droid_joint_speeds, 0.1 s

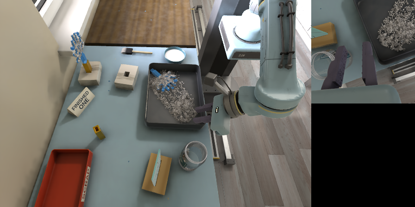R joints 37 54 32 68 -101 94 -93, 626 -365 171, -16 -68 -72, -97 25 -2, 26. Torso joints 486. Base. Camera 865 -497 614, -51 0 -86, -2 100 1

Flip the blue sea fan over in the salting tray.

[0.23, 0.14, 0.06, -0.51, 0.67, 0.51, 0.13, 0.64, 0.001, 0.000, 0.000, 0.00]
